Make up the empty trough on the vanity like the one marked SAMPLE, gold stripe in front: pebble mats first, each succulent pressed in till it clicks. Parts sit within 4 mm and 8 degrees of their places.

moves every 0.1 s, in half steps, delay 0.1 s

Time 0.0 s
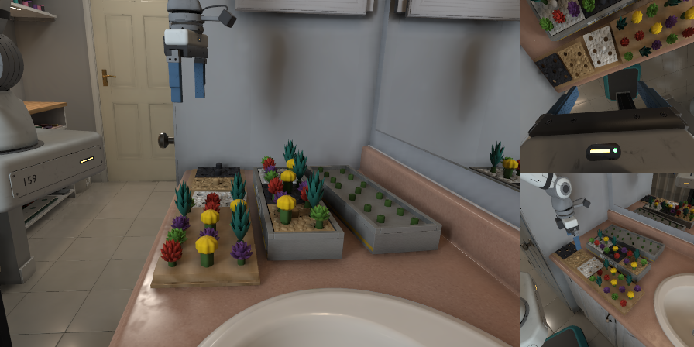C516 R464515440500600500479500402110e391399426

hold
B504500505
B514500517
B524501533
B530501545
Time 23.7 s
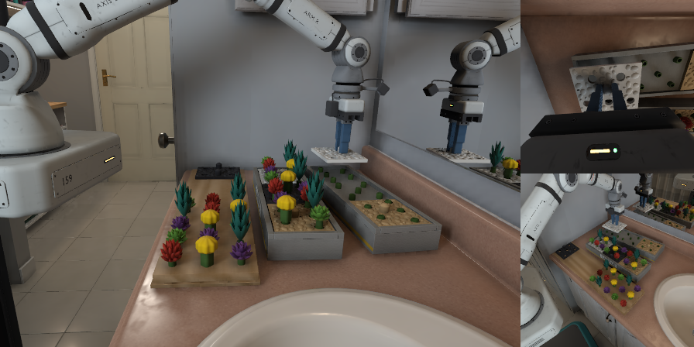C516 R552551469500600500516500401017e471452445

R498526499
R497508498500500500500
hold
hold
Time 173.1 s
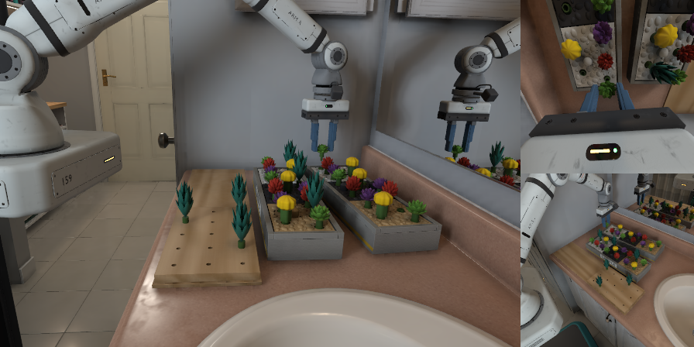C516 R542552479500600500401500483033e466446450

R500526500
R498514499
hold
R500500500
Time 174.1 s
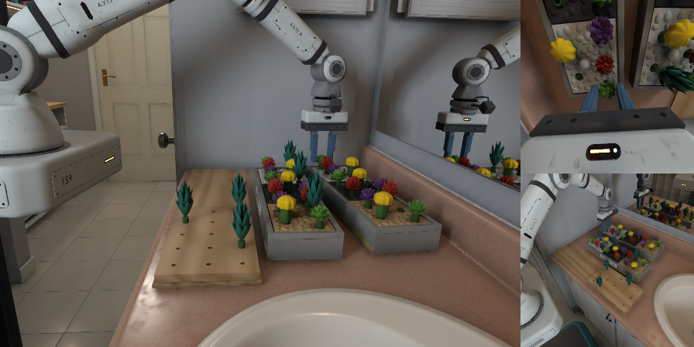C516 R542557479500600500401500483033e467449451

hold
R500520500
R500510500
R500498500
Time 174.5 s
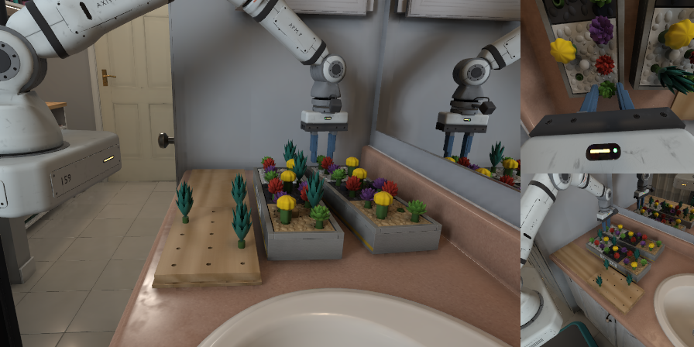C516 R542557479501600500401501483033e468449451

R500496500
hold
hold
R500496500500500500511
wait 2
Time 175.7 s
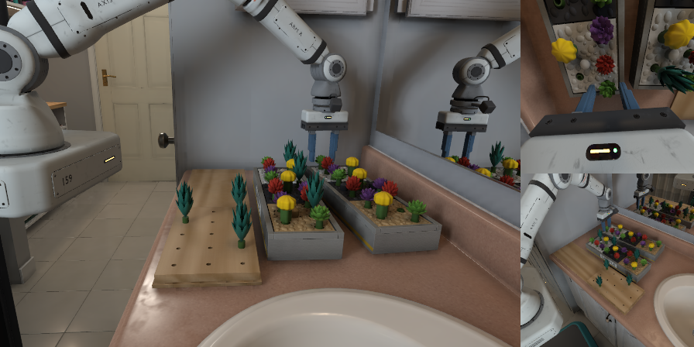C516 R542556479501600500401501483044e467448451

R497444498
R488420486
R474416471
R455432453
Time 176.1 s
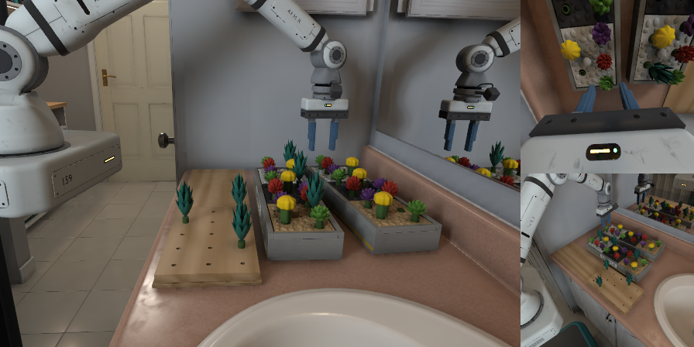C516 R541547478501600500401501483044e464442449

R440456436499498502497
R433480426
R431494425
R430500424
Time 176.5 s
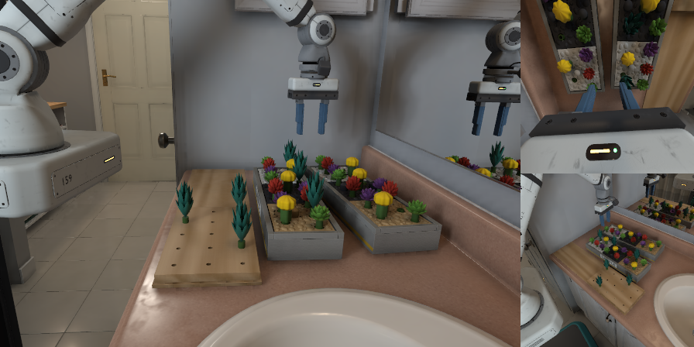C516 R528536464500600500402500482041e452425440

R430500424500498500500
R430502424
R430502424
R430502424499498502500
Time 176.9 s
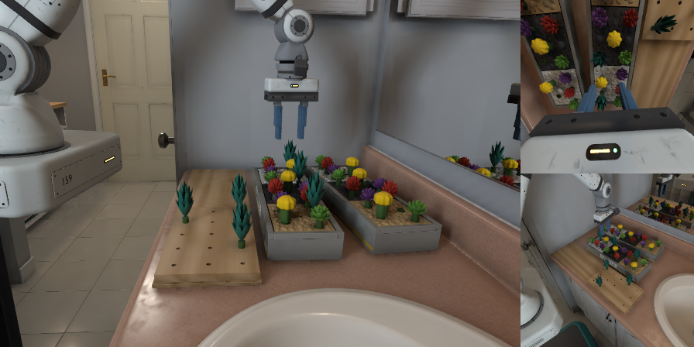C516 R516536449501600500402501481041e445418433

R430502424
R430506424
R433510426
R441522435499498502500
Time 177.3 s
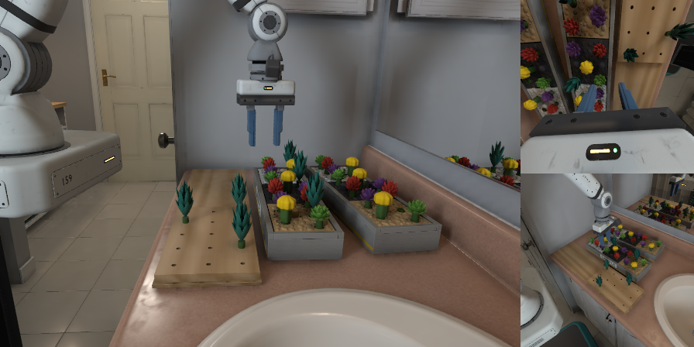C516 R501537433501600500402501480041e436411426

R452532447
R469536468
R485534484500500500500
R495522494
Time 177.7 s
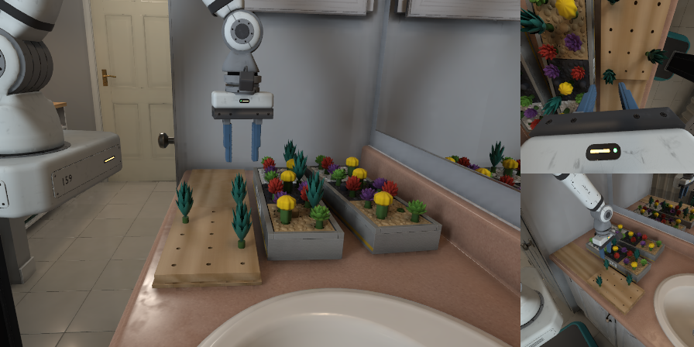C516 R491543421500600500402500479041e434410421

hold
hold
hold
R500500500
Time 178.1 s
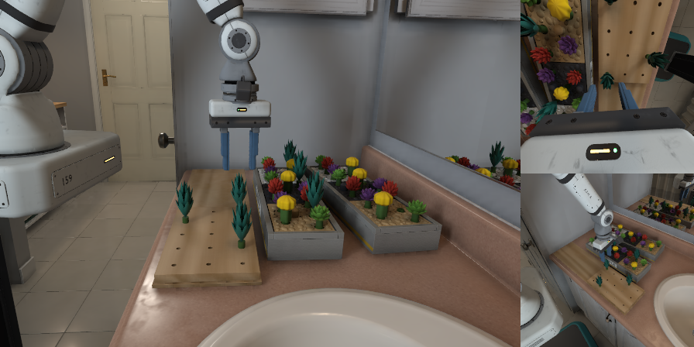C516 R491546420500600500402500479041e436411420

R500506500
R499532502
R499562504
R501572506
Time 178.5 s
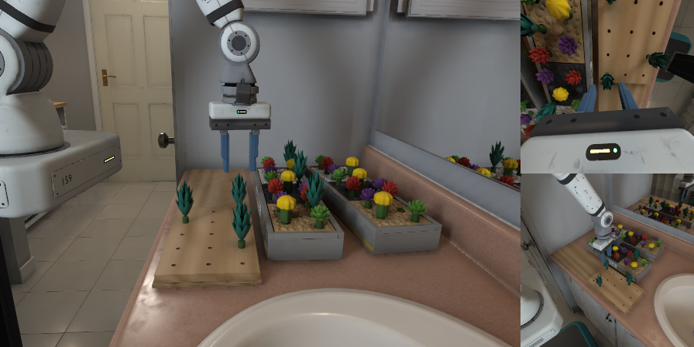C516 R491550421500600500402500479041e441414420

R500562503
R500542500
R498526499
hold
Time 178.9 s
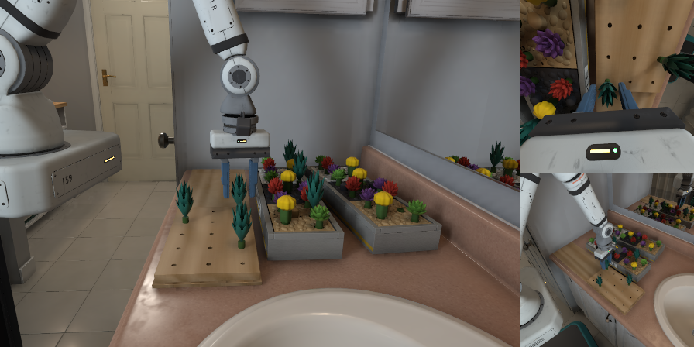C516 R491562421500600500402500479041e448420420

R500502500
hold
R500500500500500500460
hold
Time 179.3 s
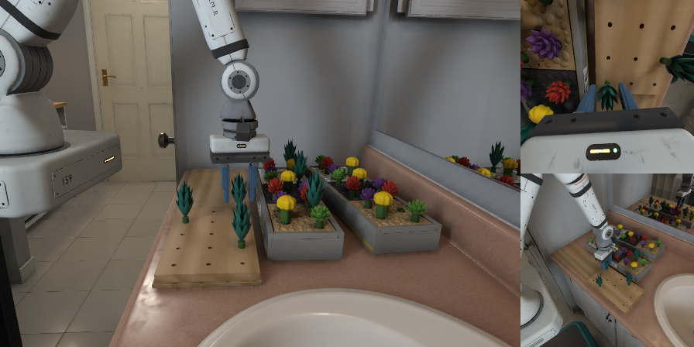C516 R491563421500600500402500479041e449420420

hold
hold
hold
hold
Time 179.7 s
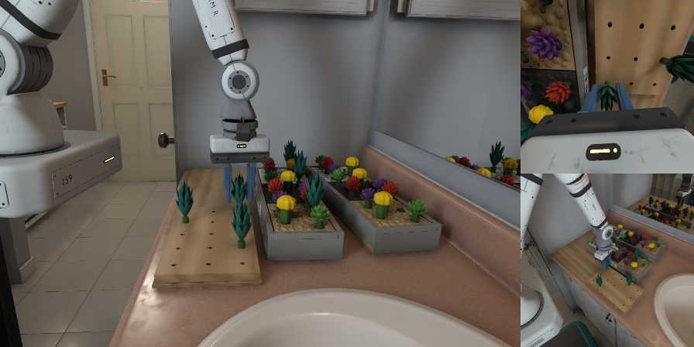C516 R491563421500600500402500479032e449420420

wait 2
R500470500
R503438500
R511412498
R524404495
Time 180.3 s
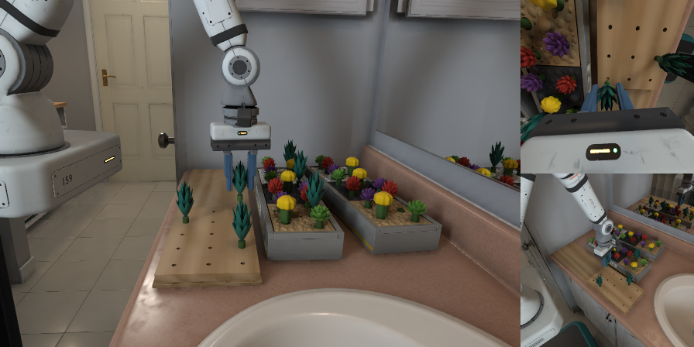C516 R491555421500600500402500479032e445417420

R551414491
R576434484
R596460481500502500500
R607480479500502500500
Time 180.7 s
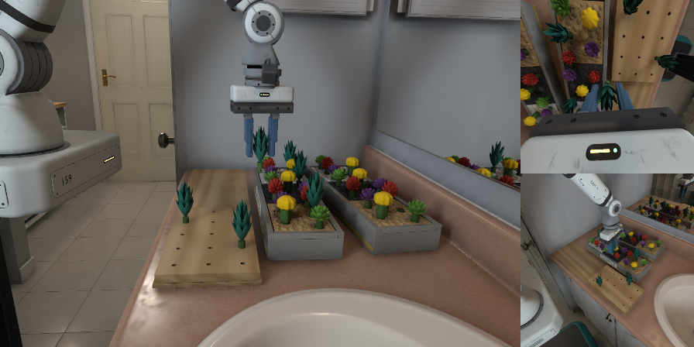C516 R503538419500600500402500480032e437412420

R610492479500502500500
R610496479
R610496479
R610494479498502499500
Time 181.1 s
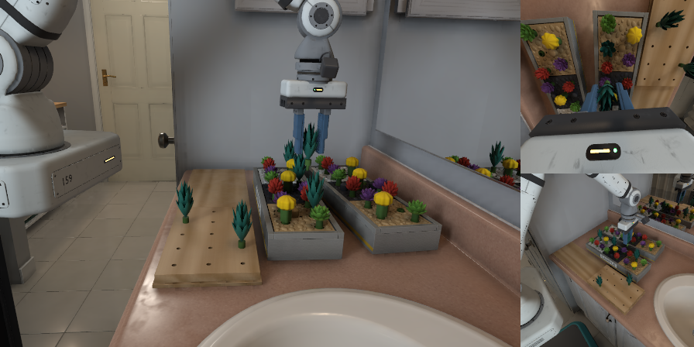C516 R526536415499600500402499481032e450421418

R610494479
R607496479501502498500
R608502478
R605512478
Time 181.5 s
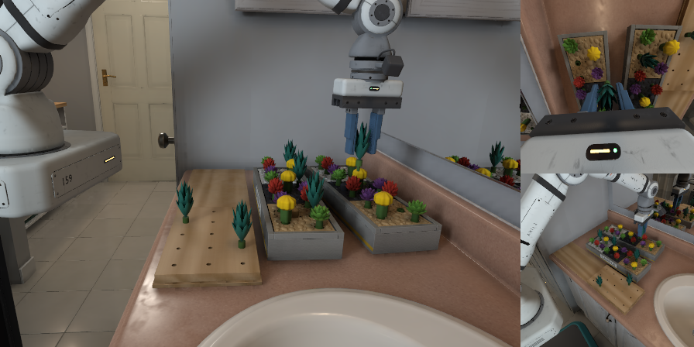C516 R549535411499600500402499482032e463435416

R589530483498502499500
R568544488
R540548492
R518542496
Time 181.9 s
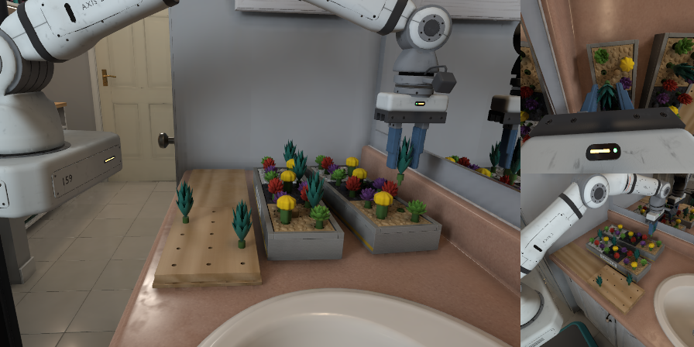C516 R567543408499600500401499483032e478459414

R506524499
hold
hold
hold
hold
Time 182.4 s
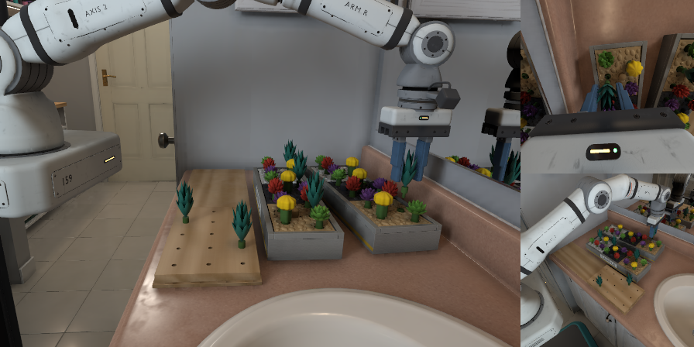C516 R568547407500600500401500483032e479461413

R497514500
R496528499
R498532499
R500526500
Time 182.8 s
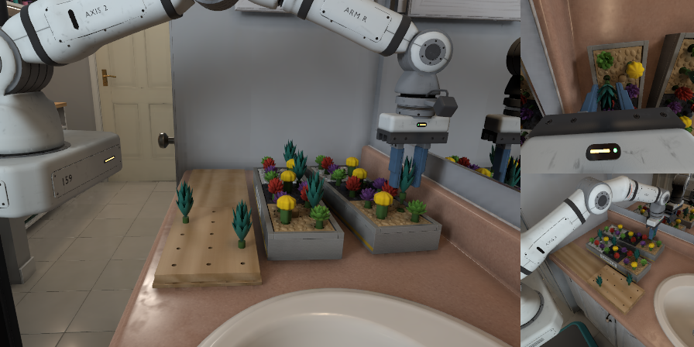C516 R567550407500600500401500483032e479462413

R500514500
R500504500
hold
hold
R500510500
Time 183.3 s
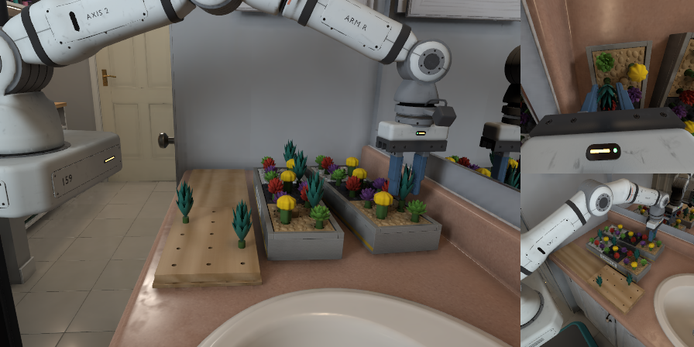C516 R567553407500600500401500483032e480464413

R500520500
R500524500
R500522500
R500524500
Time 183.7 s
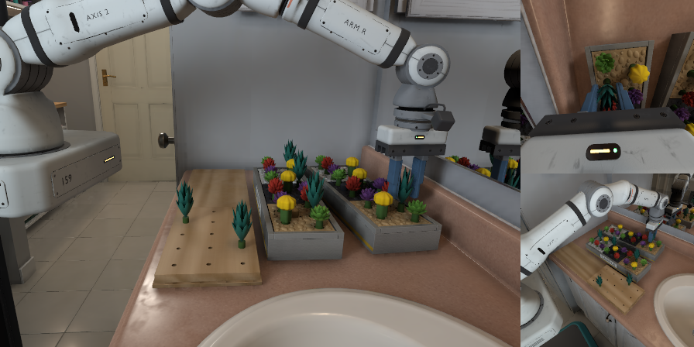C516 R567555407500600500401500483032e480465413

R500520500
R500508500
R500496500
R500494500
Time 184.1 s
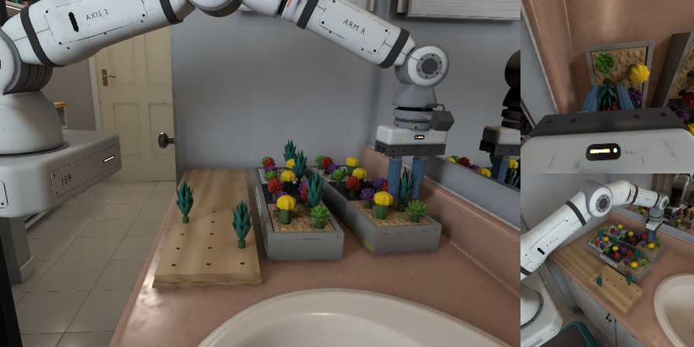C516 R567555407501600500401501483032e480464413

hold
hold
R500498500500500500500
hold
hold
hold
R500500500
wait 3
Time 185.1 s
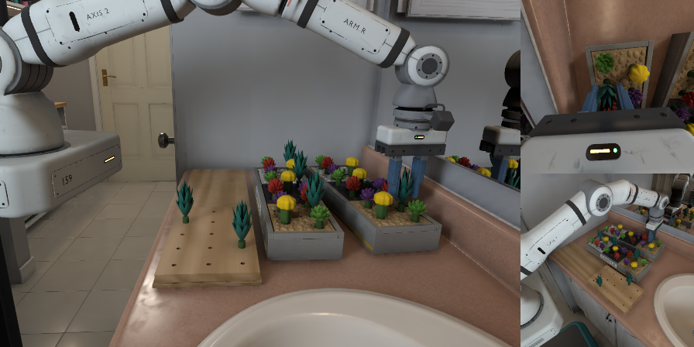C516 R567555407500600500401500483032e480464413

R500500500500500500510
hold
hold
hold
hold
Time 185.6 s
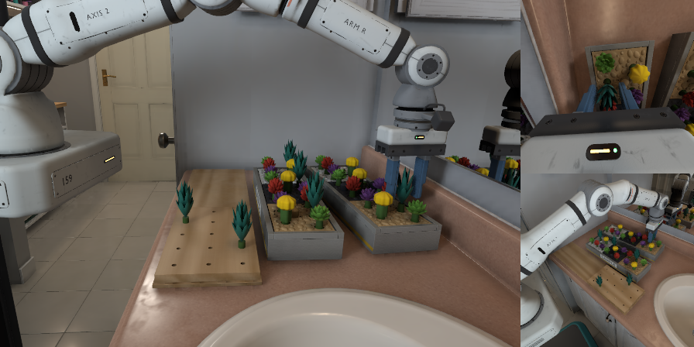C516 R567555407500600500401500483042e480464413

hold
R500468500
R498434499
R494406498
R482408494
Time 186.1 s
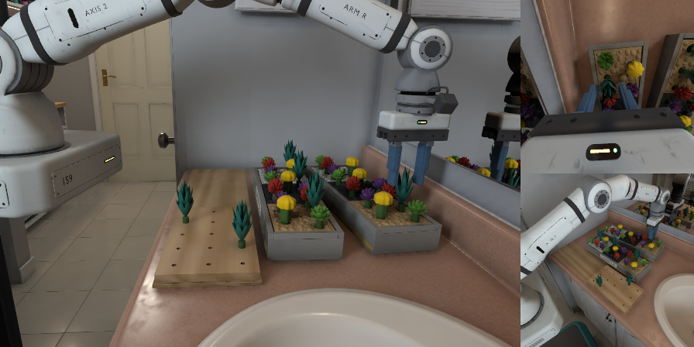C516 R567543407501600500401501483042e477458413

R452434485
R419466475502498501500
R398488470
R396498469
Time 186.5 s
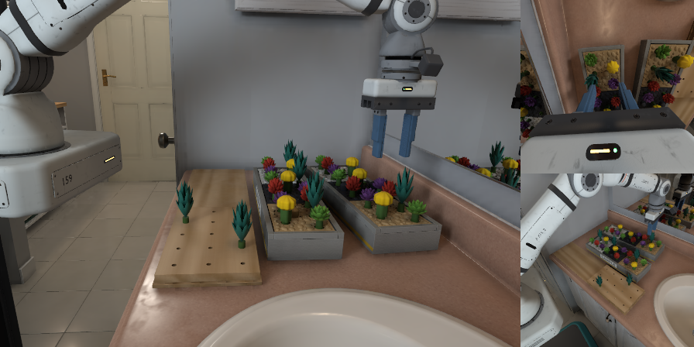C516 R555534403501600500402501482042e470445412

R396504469499498502500
R396506469
R396506469
R396504469500498500500
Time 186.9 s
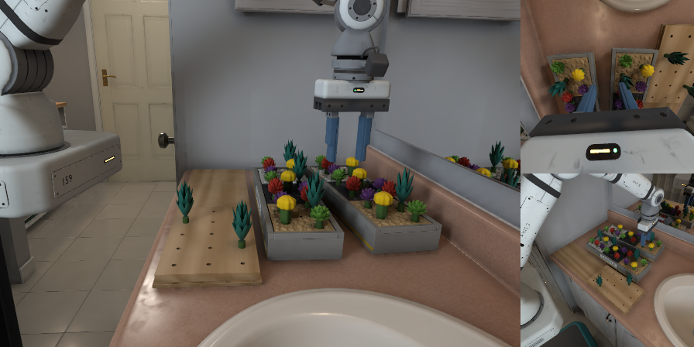C516 R534535396500600500402500481042e457428409

R398504467
R398504467
R398508470500498503500
R400514471
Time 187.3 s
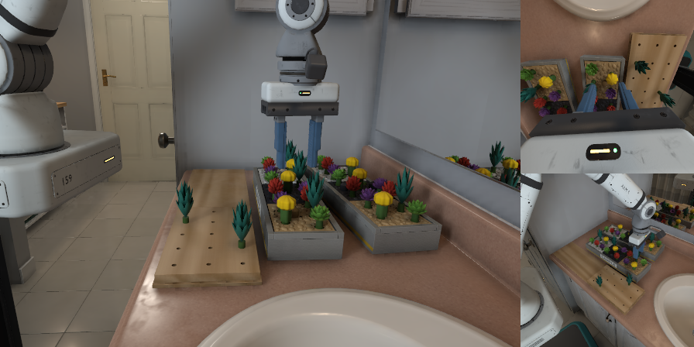C516 R512536389501600500402501480042e444418406

R413524473
R429532478
R455538487499498502500
R478536493
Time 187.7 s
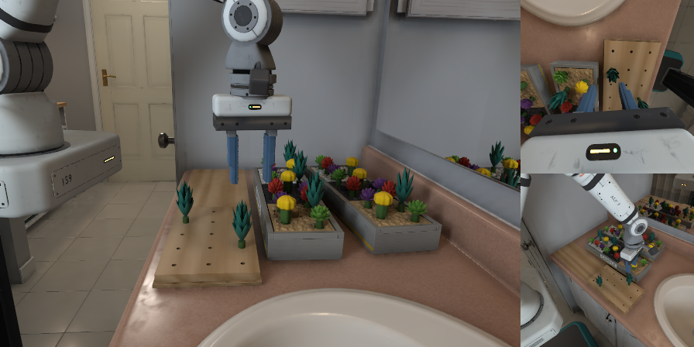C516 R495543383500600500402500479042e437413403

R492524497
hold
hold
hold
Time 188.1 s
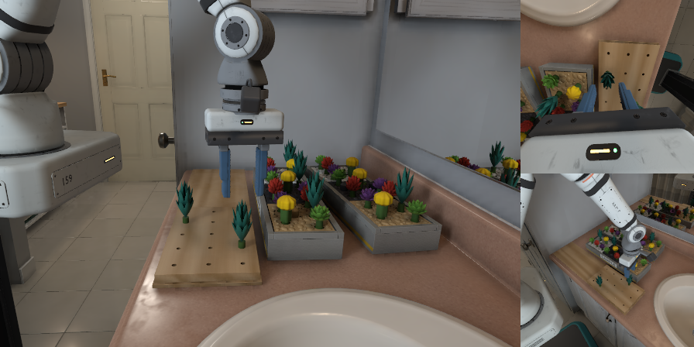C516 R494546383500600500402500479042e438415402

R499532502
R497564500
R497574500
R498562499
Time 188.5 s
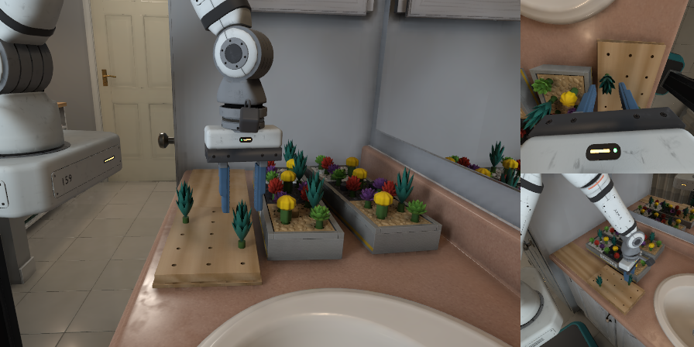C516 R494557383499600500402500479042e445420399

R497542500
R500526500
hold
hold
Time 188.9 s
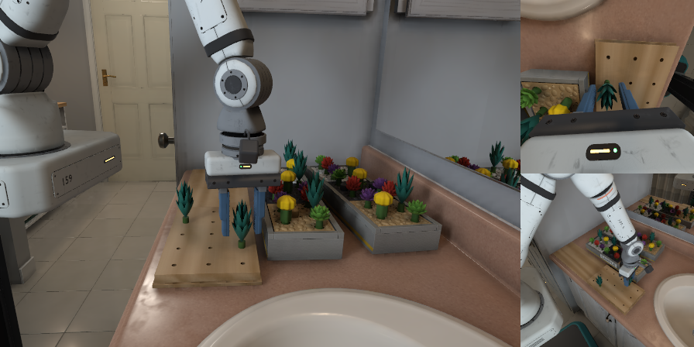C516 R493563383500600500402500479042e449423398

hold
R499500502500500500460
R500500500500500500460
R500500500500500500460
R498500499500500500464
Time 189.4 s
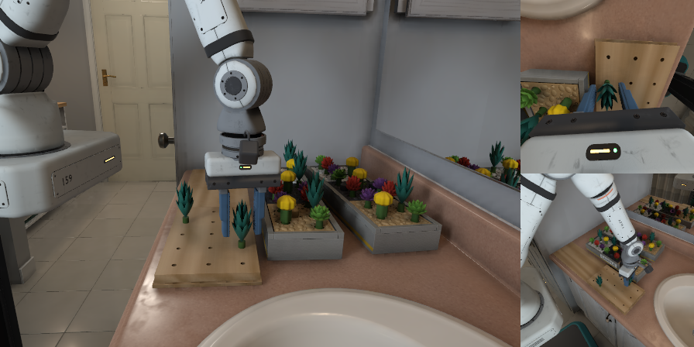C516 R493563383500600500402500479036e449423398

hold
hold
hold
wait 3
R500472500
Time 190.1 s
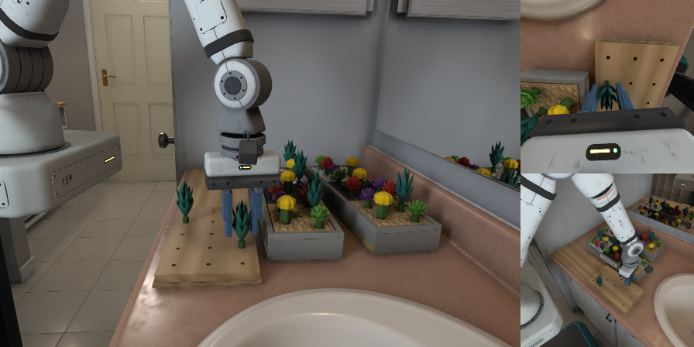C516 R493563383500600500402500479032e449423398

R500440500
R499412502
R500400503
R511396508
